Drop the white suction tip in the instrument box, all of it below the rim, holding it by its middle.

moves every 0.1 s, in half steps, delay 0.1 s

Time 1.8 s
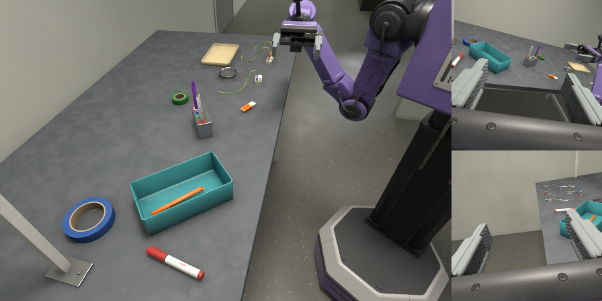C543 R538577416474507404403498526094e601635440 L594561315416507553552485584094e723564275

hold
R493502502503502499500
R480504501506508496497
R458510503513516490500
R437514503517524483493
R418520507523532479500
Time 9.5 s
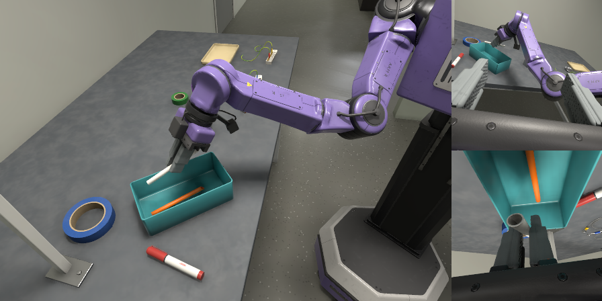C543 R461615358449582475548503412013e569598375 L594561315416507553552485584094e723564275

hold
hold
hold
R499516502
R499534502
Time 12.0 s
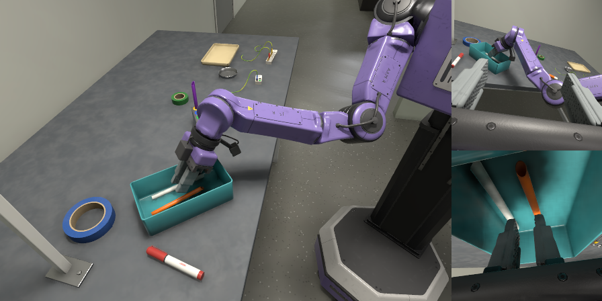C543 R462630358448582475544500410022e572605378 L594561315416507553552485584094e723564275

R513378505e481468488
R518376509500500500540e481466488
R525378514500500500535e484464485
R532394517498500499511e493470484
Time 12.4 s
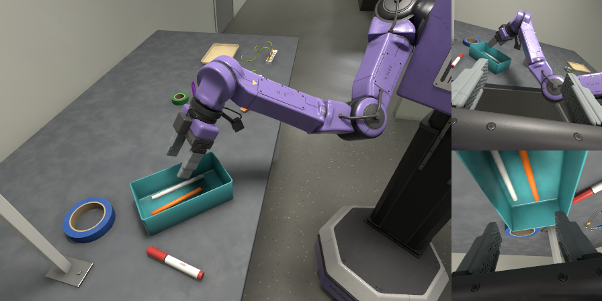C543 R464611359448582475545500410076e570601376 L594561315416507553552485584094e723564275

R538420519e497484490
R533448515e498498499
R520474510501500498500
R509492505
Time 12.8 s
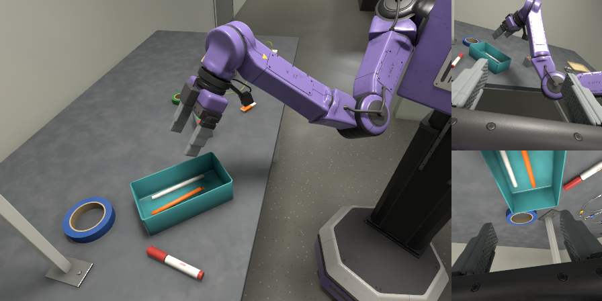C543 R470598362448581474545500410081e569597374 L594561315416507553552485584094e723564275

hold
hold
hold
hold
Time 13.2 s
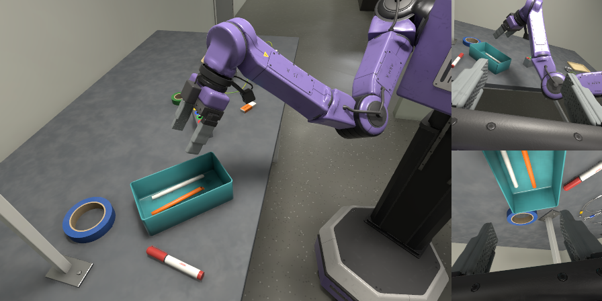C543 R470597362449582474545500410081e569598374 L594561315416507553552485584094e723564275

hold
hold
hold
hold
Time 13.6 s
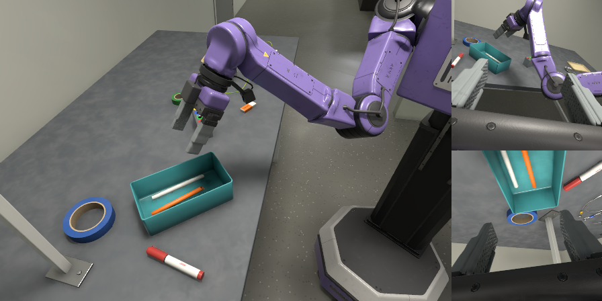C543 R470597362449582474545500410081e569598374 L594561315416507553552485584094e723564275

hold
hold
hold
hold
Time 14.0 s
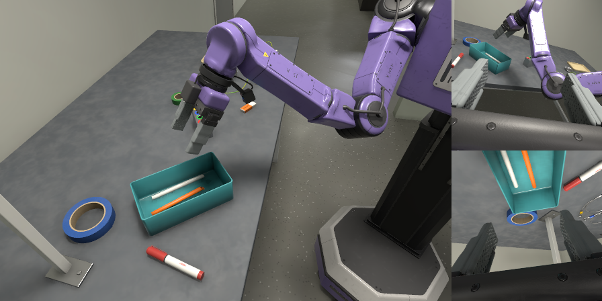C543 R470597362449582474545500410081e569598374 L594561315416507553552485584094e723564275

done
